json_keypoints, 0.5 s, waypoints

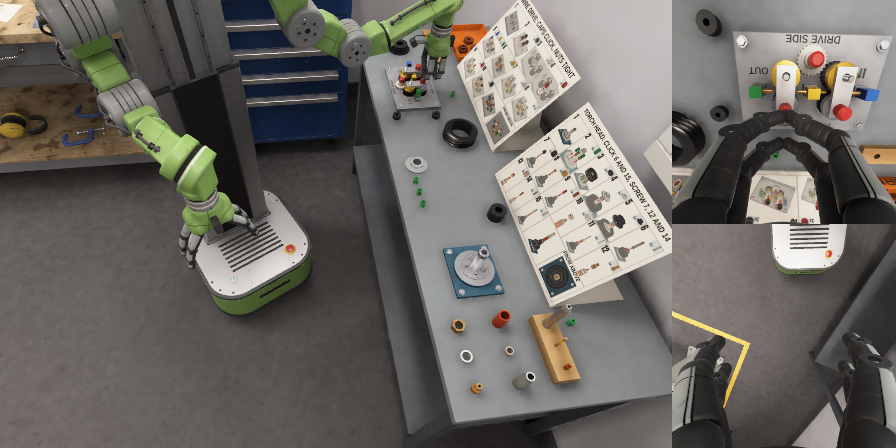R 430 -161 974, 0 0 -100, 0 100 0, 126, tips 18 -74 147, 18 74 147, -18 74 147, -18 -74 147. L 162 691 884, 0 0 -100, -89 45 0, 0, tips 19 7 147, 18 -5 146, -18 -6 147, -18 6 147. Base. Camera 950 -231 1761, -45 32 -83, 56 83 2
{"right": {"points": [430.0, -161.7, 1093.8, 429.8, -234.2, 973.4, 429.6, -88.1, 974.1], "thumb": [18.4, -73.8, 146.7], "index": [18.4, 73.7, 146.7], "middle": [-18.4, 73.7, 146.7], "ring": [-18.4, -73.7, 146.7]}, "left": {"points": [162.0, 690.1, 1004.3, 153.2, 695.0, 884.3, 171.1, 686.0, 884.3], "thumb": [18.8, 6.6, 146.6], "index": [18.4, -5.3, 145.5], "middle": [-18.4, -6.1, 147.0], "ring": [-18.4, 5.6, 147.1]}, "base": [0.0, 0.0, 0.000]}

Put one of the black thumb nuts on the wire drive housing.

{"right": {"points": [430.6, -159.8, 1094.1, 430.3, -232.5, 973.8, 430.1, -86.4, 974.3], "index": [18.4, 73.6, 146.7], "middle": [-18.4, 73.6, 146.7], "ring": [-18.4, -73.6, 146.7]}, "left": {"points": [171.6, 653.0, 1028.2, 152.0, 656.6, 908.3, 190.8, 649.1, 908.2], "thumb": [18.7, 17.7, 146.4], "index": [18.4, -18.0, 146.2], "middle": [-18.4, -18.4, 146.7], "ring": [-18.4, 17.9, 146.8]}, "base": [-0.1, 0.0, 0.000]}
